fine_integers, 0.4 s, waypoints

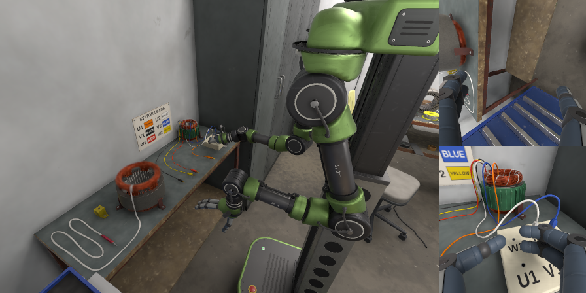R 616 -362 878, 86 -39 -32, -37 -92 11, 17, tips 0 -18 129, 12 17 131, -12 17 131. L 350 220 869, 64 0 -77, -77 0 -64, 126, tips 0 75 145, 12 -74 147, -12 -74 147. Base. Camera 101 746 1578, 32 -78 -53, -92 -38 0
61588,-36203,87836,23033,-3476,16059,1735,0,-1759,12946,1151,1710,13080,-1151,1661,13084,35002,22039,86944,-18192,18162,-6577,12610,0,7518,14543,1151,-7409,14653,-1152,-7409,14653,0,0,0

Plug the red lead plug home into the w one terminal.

59871,-23184,88787,27312,-2672,10786,1711,0,-1706,12903,1151,1721,13091,-1151,1654,13092,35027,22029,86929,-18192,18161,-6587,12610,0,7520,14542,1151,-7410,14652,-1152,-7410,14652,-6,16,0
